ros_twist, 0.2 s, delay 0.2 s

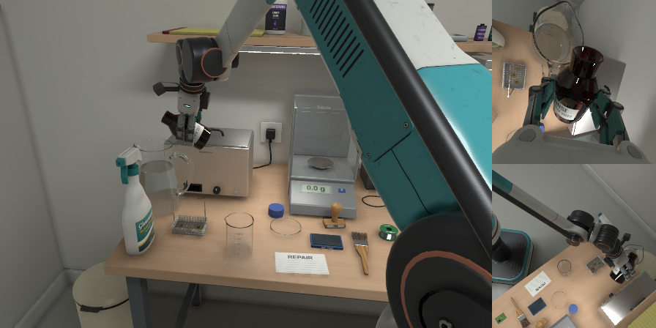R 865 -224 253, 43 -15 -89, 61 -67 42, 69. Camera 12 255 583, 71 -57 -41, -62 -78 2

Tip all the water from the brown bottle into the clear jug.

twist: {linear: {x: -0.001, y: -0.004, z: -0.002}, angular: {x: -0.46, y: 0.27, z: 0.00}}
gripper: {position: 0.054}
